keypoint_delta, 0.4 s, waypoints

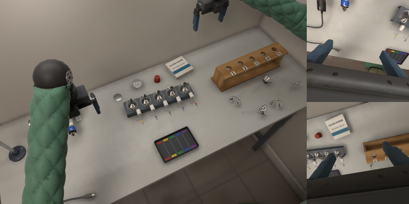R 204 630 761, 0 100 0, 90 0 43, 110. L -257 640 340, 0 100 0, 90 0 43, 110. Camera 904, -3 85 52, 100 3 0

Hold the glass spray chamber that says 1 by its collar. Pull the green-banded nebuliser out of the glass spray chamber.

R498502485534499523461499489 L509502509464501479536500513
